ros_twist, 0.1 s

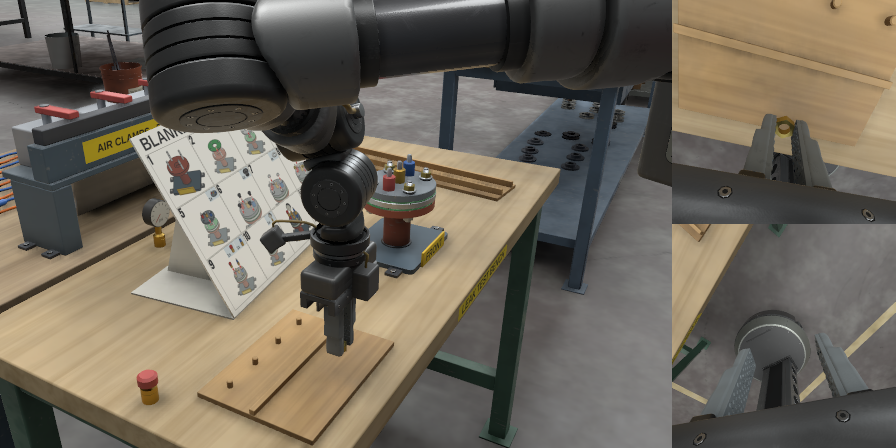R 424 -328 319, 0 0 -100, -27 -96 0, 57. L 341 409 63, 0 0 -100, 43 -90 0, 16. Base. Camera -201 807 541, 73 -53 -42, -59 -81 0

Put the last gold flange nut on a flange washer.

right_twist: {linear: {x: 0.000, y: 0.000, z: 0.000}, angular: {x: 0.00, y: 0.00, z: 0.00}}
right_gripper: {position: 0.057}
left_twist: {linear: {x: 0.158, y: -0.156, z: 0.074}, angular: {x: 0.00, y: -0.01, z: 1.09}}
left_gripper: {position: 0.013}
cmd_vel: {linear: {x: 0.000, y: 0.000}, angular: {z: 0.00}}
